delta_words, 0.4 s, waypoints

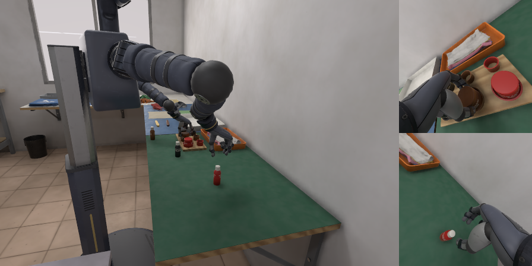R 96 366 815, 0 100 0, 90 0 43, 44, tips 15 18 124, 23 76 125, 6 77 126, -10 40 66, -21 39 60. L -80 462 1307, 0 100 0, -91 0 -42, 45, tips 15 -15 124, 24 -75 125, 6 -74 125, -10 -43 56, -22 -42 51. Base. Camera 522, 1 33 95, 100 -3 0

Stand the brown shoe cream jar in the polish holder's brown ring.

R right 0 open 1t501500500i500501500m500500499r499500500l500500500 L down 6 tipaway 0 close 14t500498500i500501500m500501500r500501500l500500500
